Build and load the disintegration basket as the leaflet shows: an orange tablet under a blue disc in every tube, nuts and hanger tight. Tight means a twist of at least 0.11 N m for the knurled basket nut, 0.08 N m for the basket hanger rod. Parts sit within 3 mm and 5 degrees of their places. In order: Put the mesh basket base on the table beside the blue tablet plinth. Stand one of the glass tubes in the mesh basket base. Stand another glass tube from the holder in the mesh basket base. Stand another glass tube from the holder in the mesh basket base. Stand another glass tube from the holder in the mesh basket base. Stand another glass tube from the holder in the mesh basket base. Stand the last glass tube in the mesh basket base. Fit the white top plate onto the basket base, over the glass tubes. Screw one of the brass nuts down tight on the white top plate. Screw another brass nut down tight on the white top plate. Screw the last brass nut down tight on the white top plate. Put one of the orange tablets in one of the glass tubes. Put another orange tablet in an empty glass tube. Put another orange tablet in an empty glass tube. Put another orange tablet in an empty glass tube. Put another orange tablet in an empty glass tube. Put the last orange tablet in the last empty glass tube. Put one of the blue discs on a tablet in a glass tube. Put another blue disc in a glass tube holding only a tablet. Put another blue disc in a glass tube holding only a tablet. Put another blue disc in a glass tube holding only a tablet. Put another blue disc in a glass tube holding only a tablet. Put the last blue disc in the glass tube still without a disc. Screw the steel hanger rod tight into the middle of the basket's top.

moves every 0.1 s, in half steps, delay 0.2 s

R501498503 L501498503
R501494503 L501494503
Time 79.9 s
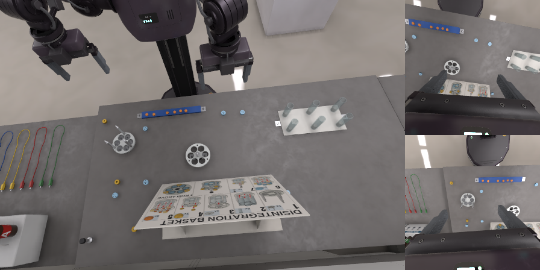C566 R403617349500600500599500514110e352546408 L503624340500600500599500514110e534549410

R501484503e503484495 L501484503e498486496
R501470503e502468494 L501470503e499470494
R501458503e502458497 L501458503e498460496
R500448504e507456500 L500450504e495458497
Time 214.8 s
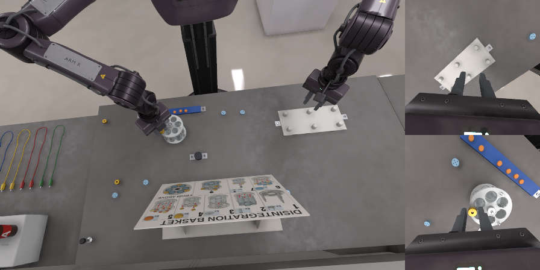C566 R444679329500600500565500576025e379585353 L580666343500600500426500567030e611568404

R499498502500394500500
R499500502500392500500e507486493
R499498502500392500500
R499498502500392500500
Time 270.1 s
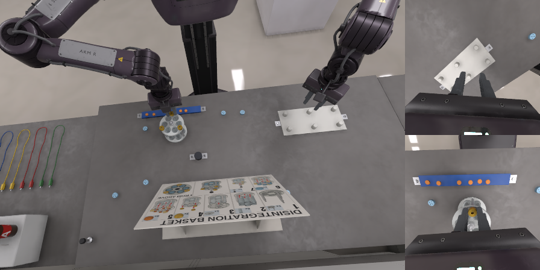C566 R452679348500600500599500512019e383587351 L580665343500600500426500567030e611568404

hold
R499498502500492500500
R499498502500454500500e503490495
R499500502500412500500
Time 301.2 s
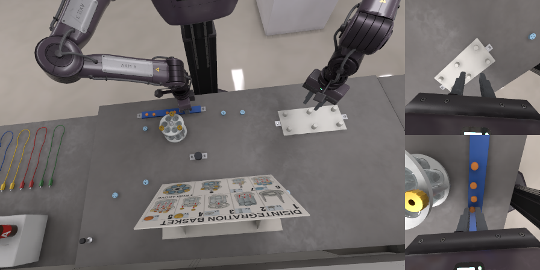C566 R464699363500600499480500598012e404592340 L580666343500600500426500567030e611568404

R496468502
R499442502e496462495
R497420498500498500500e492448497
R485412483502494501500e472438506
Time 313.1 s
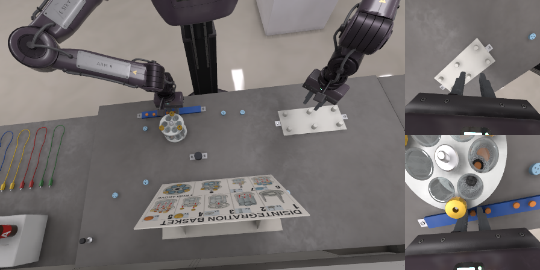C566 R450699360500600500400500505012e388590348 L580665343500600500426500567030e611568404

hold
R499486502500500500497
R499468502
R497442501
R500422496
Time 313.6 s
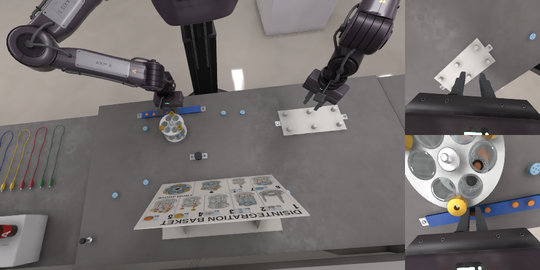C566 R450696360500600500400500505012e387588348 L580666343500600500426500567030e611568404

R507410478
R511412460502498501500
R519436441502496501500e513456491
R523462430500496500500e524468484
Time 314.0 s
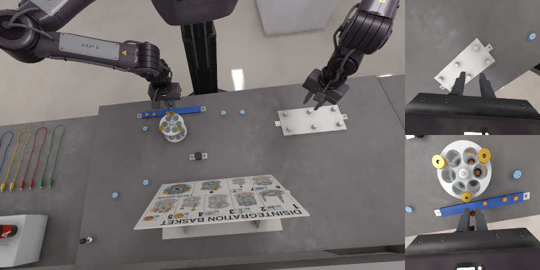C566 R452677355500600500400500504012e384578349 L580665343500600500426500567030e611568404

R518486445
R509502468500498500500
hold
R498500499
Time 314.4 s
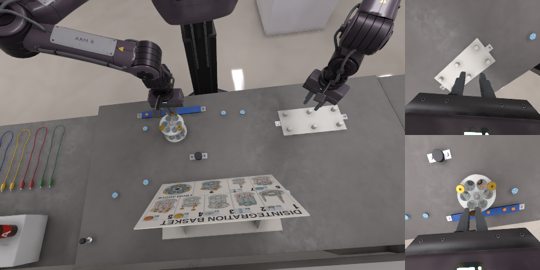C566 R456673343500600500400500502012e388574346 L580666343500600500426500567030e611568403

hold
hold
R498508503
R500520504
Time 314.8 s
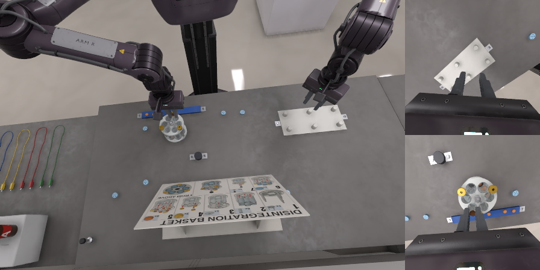C566 R456673342500600500400500502012e388574346 L580665343500600500426500567030e611568404

R498526503
R498526503
R499522502
R499518502500502500505
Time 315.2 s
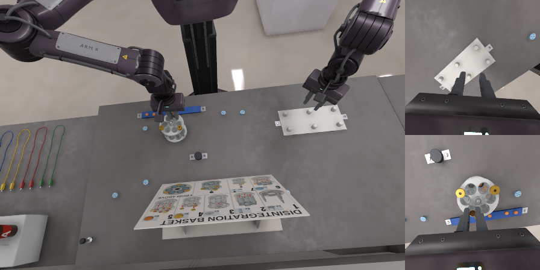C566 R456678343500600500400500502012e389577345 L580666343500600500426500567030e611568403

hold
hold
hold
hold
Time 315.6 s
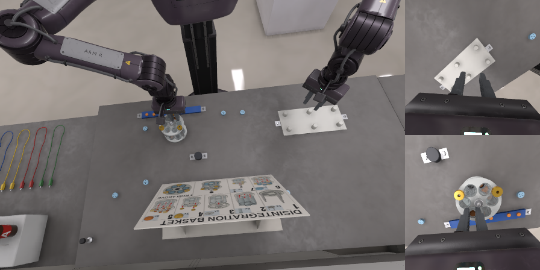C566 R456681343500600500400500503017e390579345 L580666343500600500426500567030e611568403

hold
R499484502
R494468506
R477456525
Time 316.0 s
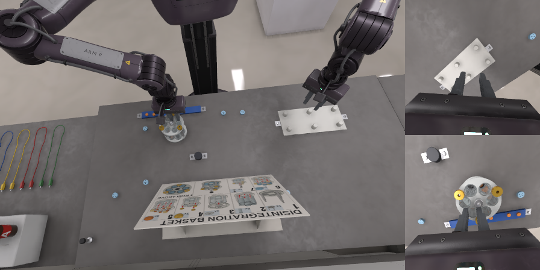C566 R456679343500600500400500503017e389578345 L580666343500600500426500567030e611568403

R459456550500500500505
R441480571
R434516579e441510552
R454556554e467528529
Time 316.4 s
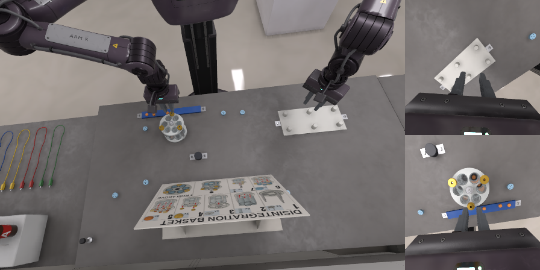C566 R448672353500600500400500503017e379575353 L580666343500600500426500567030e611568404

R482584522e497540501
R495574504e509532489
R500546500
R501520503
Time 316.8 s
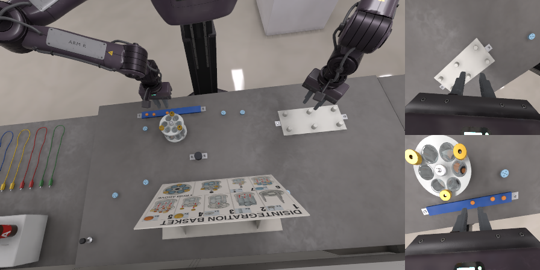C566 R442687359500600500400500503022e376582355 L580665343500600500426500567030e611568403

hold
hold
hold
R497508501
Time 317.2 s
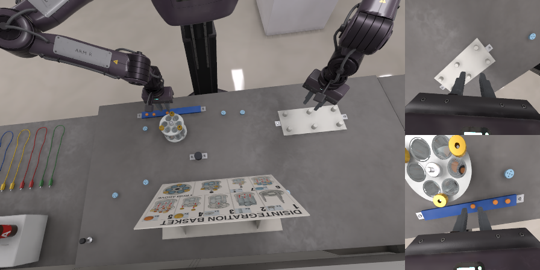C566 R442689360500600500400500503022e377583355 L580665343500600500426500567030e611568404

R497520501
R499532502
R499540502
R499534502e502530504
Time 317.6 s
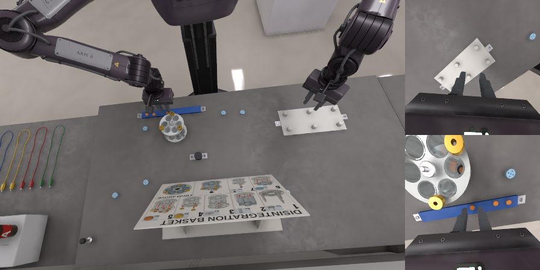C566 R442694360500600500400500503022e378586355 L580666343500600500426500567030e611568404

R499522502e497526508
hold
R499500502498498499500
hold
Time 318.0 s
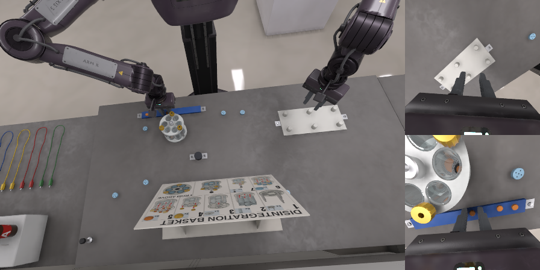C566 R441699360500600500400500503022e378590355 L580665343500600500426500567030e611568404

R499500502500500500488
hold
hold
hold
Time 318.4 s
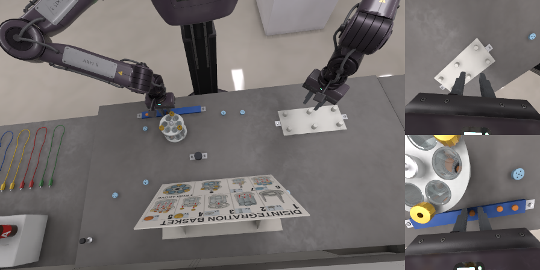C566 R441699360500600500400500502022e378590356 L580665343500600500426500567030e611568404

hold
hold
hold
R499498502500500500497
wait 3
R499488502
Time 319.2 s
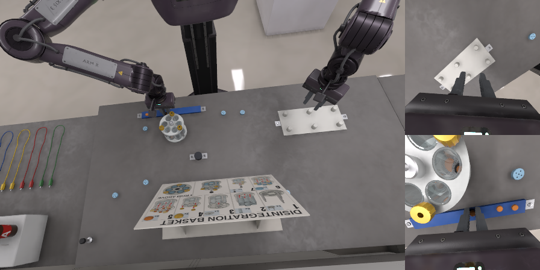C566 R441699360500600500400500502012e378590356 L580665343500600500426500567030e611568404

R499470502
R500444500
R502422497
R508410479
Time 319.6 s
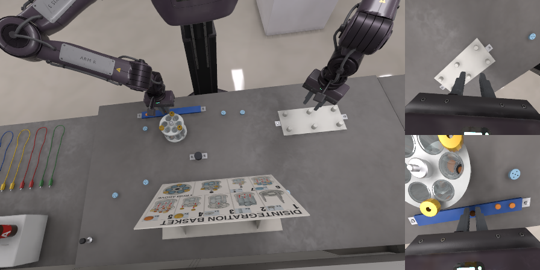C566 R442692359500600500400500502012e376587357 L580666343500600500426500567030e611568404

R516412460
R523434441e521460478 Le497500493
R527460432e531472470
R522486447e528490475
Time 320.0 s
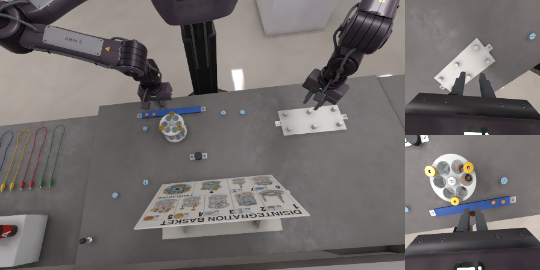C566 R445674351500600500400500502012e377578355 L580665343500600500426500567030e611568403

R511502471e518500483
R505504489e510502492
Re507500497
hold
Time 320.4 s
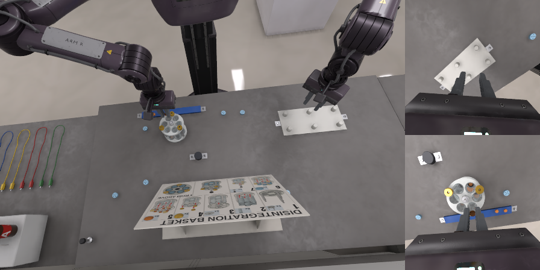C566 R449673343500600500400500502012e381577351 L580665343500600500426500567030e611568404

hold
R499508502
R498518503
R498524503
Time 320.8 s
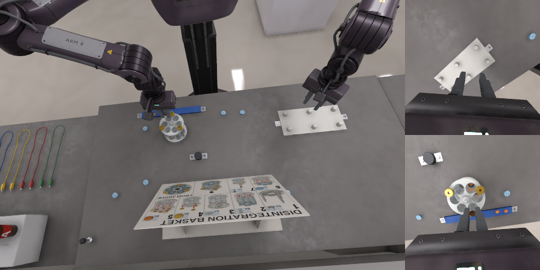C566 R449674343500600500400500502012e381577351 L580665343500600500426500567030e611568404

R496528502
R499524502
R499516502498500499505
R499508502
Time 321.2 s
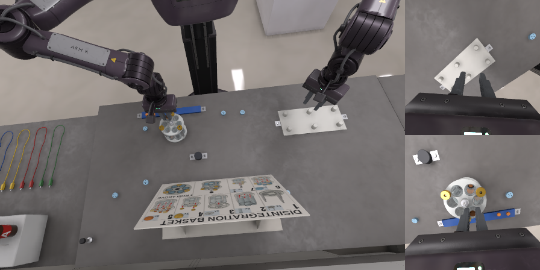C566 R448680343500600500400500502012e382580351 L580665343500600500426500567030e611568404

hold
hold
hold
hold
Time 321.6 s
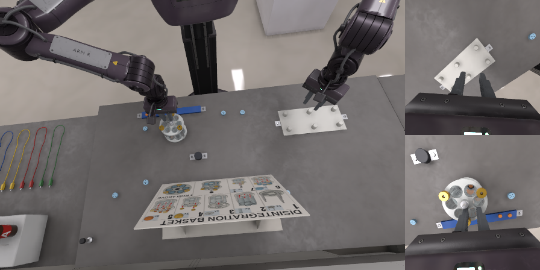C566 R448681343500600499400500502017e382581351 L580665343500600500426500567030e611568404

R499484502
R495466504500498500500
R483450513500482500500
R468446525500460500505
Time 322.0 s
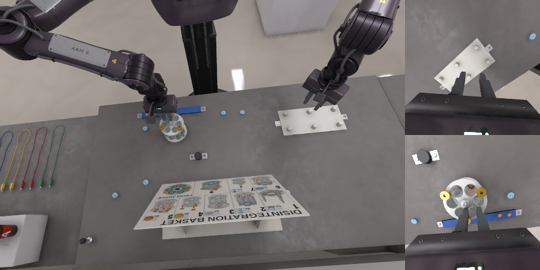C566 R448677343500600499400500502017e381579352 L580666343500600500426500567030e611568404

R452470538500438500500
R439502547500424500500e449498555
R434526548500418500500e447504561
R435540546500418500500
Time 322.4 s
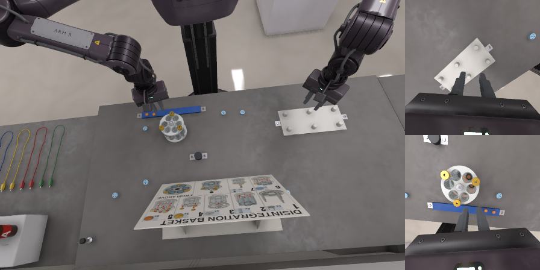C566 R440670349501600499406500466017e373576358 L580666343500600500426500567030e611568404

R445560541500430500500
R458572533499444502500e481528538
R475560520499466502500e491526518
R490538508500488500500
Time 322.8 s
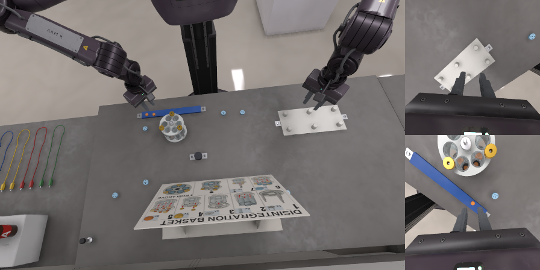C566 R427684359500600500443500418022e362581375 L580665343500600500426500567030e611568403

R498518503
R499504502500500500500
hold
hold
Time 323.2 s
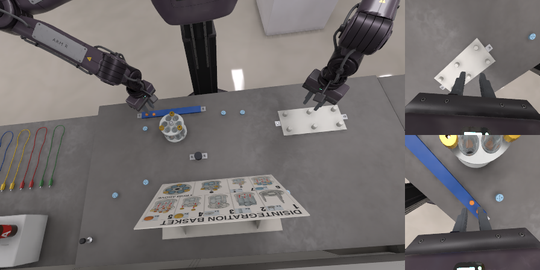C566 R425689360500600500447500415022e362583375 L580666343500600500426500567030e611568403

hold
R501510503
R502522504
R501534503
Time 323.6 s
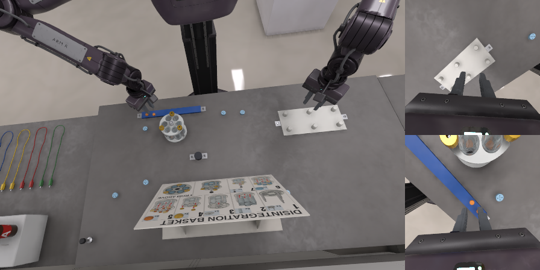C566 R425690360500600500447500415022e362583375 L580665343500600500426500567030e611568403

R500540500
R500534500
R501520503e503518499
R501508503e502512501
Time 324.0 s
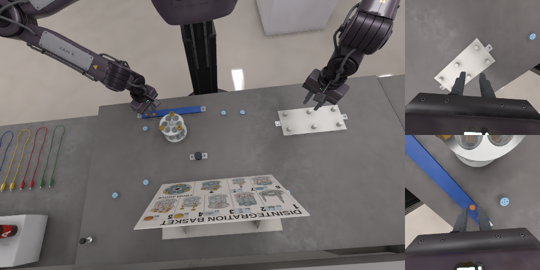C566 R426698360500600500447500415022e364586372 L580665343500600500426500567030e611568403

hold
hold
R499500502500500500488
hold
hold
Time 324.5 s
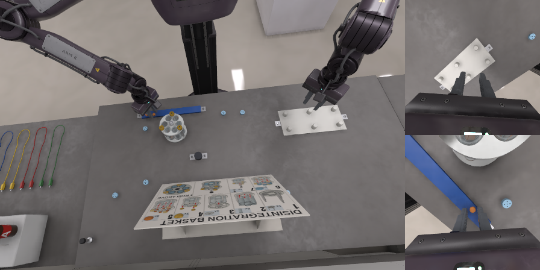C566 R426699360500600500447500415022e364588372 L580665343500600500426500567030e611568403

hold
hold
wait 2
R499498502500500500497
hold
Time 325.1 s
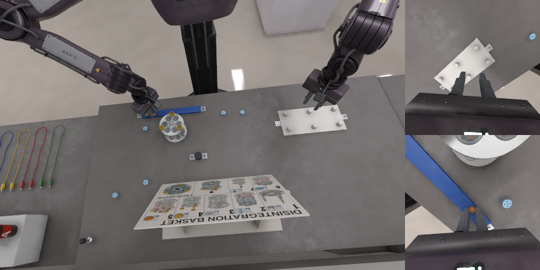C566 R426699360500600500447500415012e364588372 L580665343500600500426500567030e611568403

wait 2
R499484502
R502464501
R504434498
R511410490
R534410469
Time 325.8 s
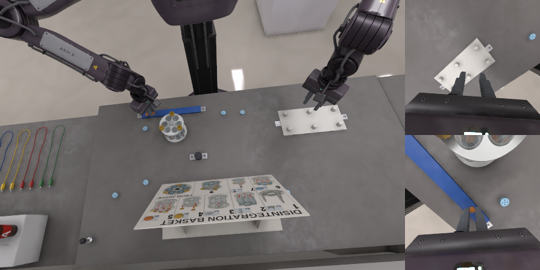C566 R426693360500600500447500415012e362585375 L580665343500600500426500567030e611568403

R555424447500498500500
R573448430e563480408
R584470420
R583482422
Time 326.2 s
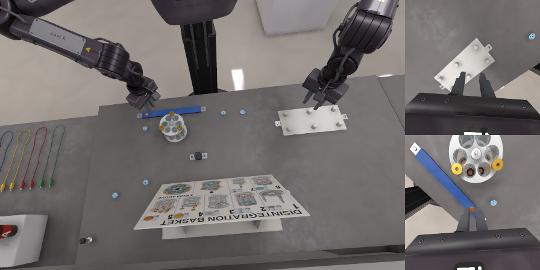C566 R435675351501600500448500415012e369580363 L580665343500600500426500567030e611568403

R573488433e581480428
R551498454e561480453
R528504475e538494474
R510506492
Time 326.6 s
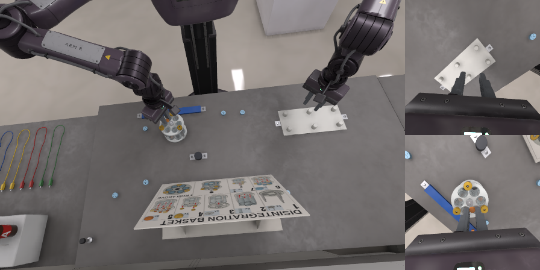C566 R452672334500600500448500415012e386577348 L580666342500600500426500567030e611568404

R499502497
R497500501
hold
R499500502
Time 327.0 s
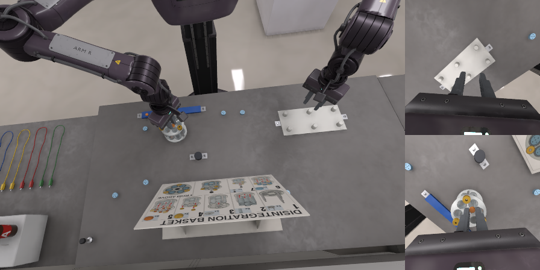C566 R455673332500600500448500415012e388577346 L580665343500600500426500567030e611568404

R499508502
R497518501
R497526501
R497526501
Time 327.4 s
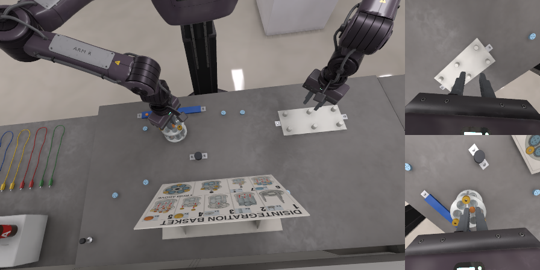C566 R455674332500600500448500414012e388578346 L580666343500600500426500567030e611568404

R498522503
R498518503500500500505
hold
hold
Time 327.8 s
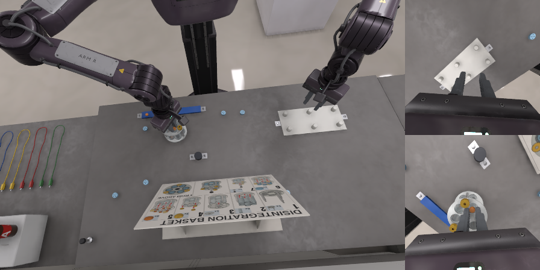C566 R455680332500600500448500415012e389580346 L580666343500600500426500567030e611568404

hold
hold
hold
hold
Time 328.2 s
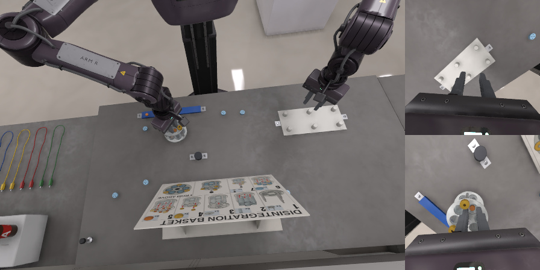C566 R455681332500600500448500415017e389581346 L580665343500600500426500567030e611568404

hold
R499486502
R498468503
R492440505
R484426511500500500505e479456515
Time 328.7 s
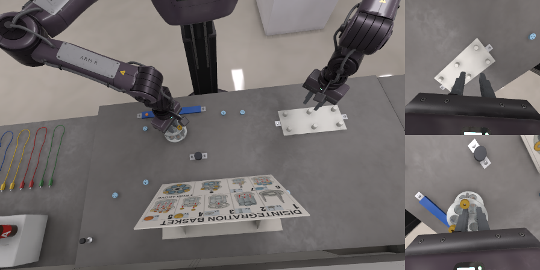C566 R455679332500600500448500415017e388579346 L580666343500600500426500567030e611568404

R457462534e463470529
R426510557
R413536566
R411544566
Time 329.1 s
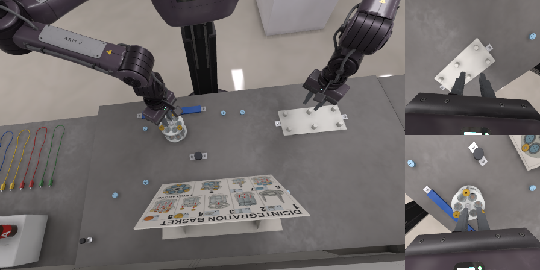C566 R450668335500600500448500414017e382573350 L580666343500600500426500567030e611568404

R413542566
R419542565
R428546558
R437546550
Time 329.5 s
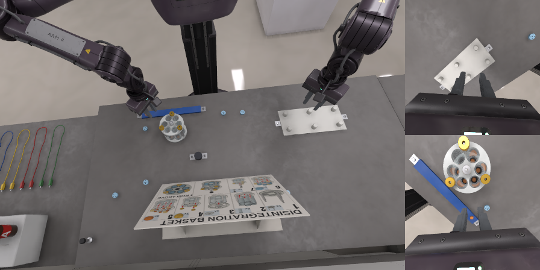C566 R429678352501600500448500414022e362579374 L580665343500600500426500567030e611568403

R459540531
R483532513
R496516502
hold
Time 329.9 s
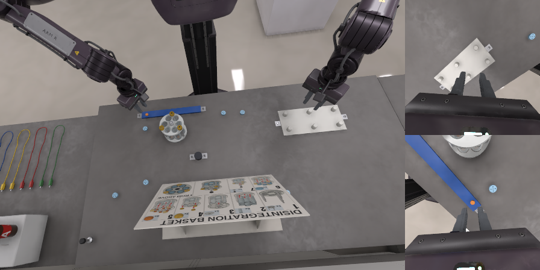C566 R418687360501600500448500415022e358581385 L580665343500600500426500567030e611568403

hold
hold
hold
R499500502
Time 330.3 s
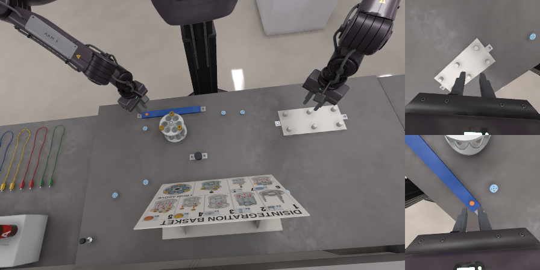C566 R417689360500600500448500414022e358581385 L580666343500600500426500567030e611568403

R499506502
R501514503
R501526503
R501538503
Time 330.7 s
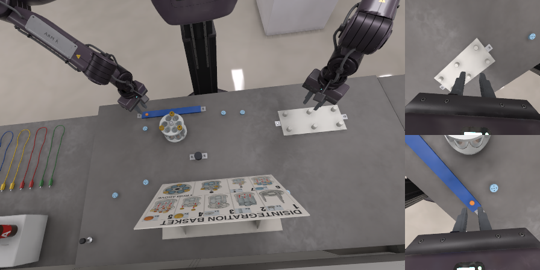C566 R417690360500600500448500414022e358582384 L580665343500600500426500567030e611568403

R501538503e509518482
R499528502e504518493
R499514502
hold
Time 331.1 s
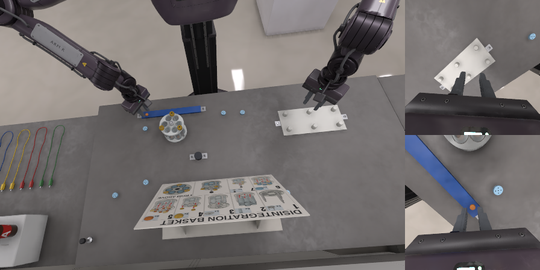C566 R417698361500600500448500414022e359585381 L580666343500600500426500567030e611568403

R500500500
R500500500500500500488
hold
hold
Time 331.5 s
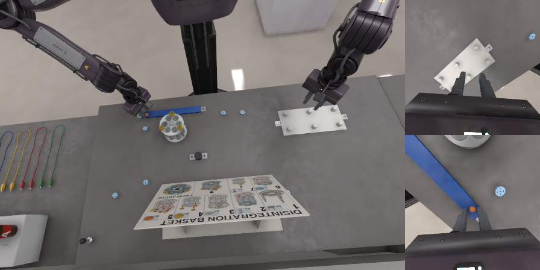C566 R417699361500600500448500415022e360585381 L580665343500600500426500567030e611568403

hold
hold
hold
R499484502500500500497
R501466503
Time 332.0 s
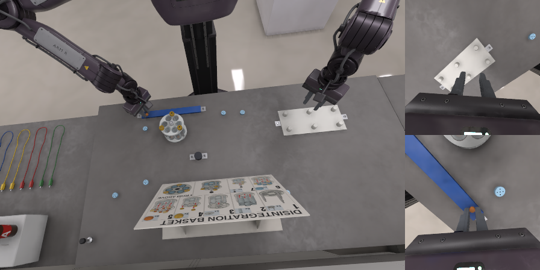C566 R417699361500600500448500414012e360585381 L580665343500600500426500567030e611568403

R503442502
R511424498
R539428480
R570442464
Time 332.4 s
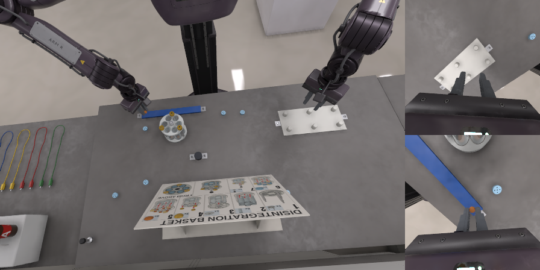C566 R418690360501600500448500415012e358582385 L580665343500600500426500567030e611568403

R589454452
R594462448e573494385
R595464451e582480393
R590464455e589470408
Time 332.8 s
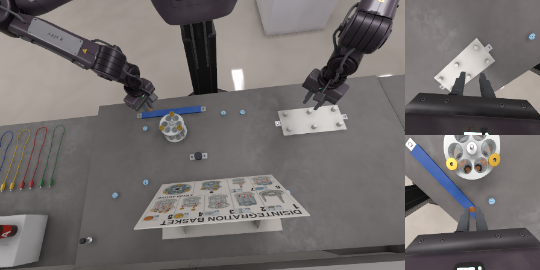C566 R431678353500600500448500414012e365582370 L580665343500600500426500567030e611568403

R585472459e587464423 Le499498497
R576484463498500499500e584468439
R547502475
R518516490
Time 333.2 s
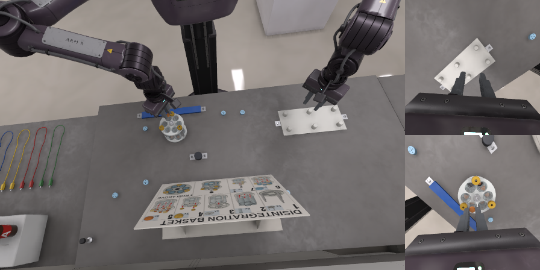C566 R454671341500600500448500415012e388574346 L580666343500600500426500567030e611567403

R501514498
hold
R497500501
hold
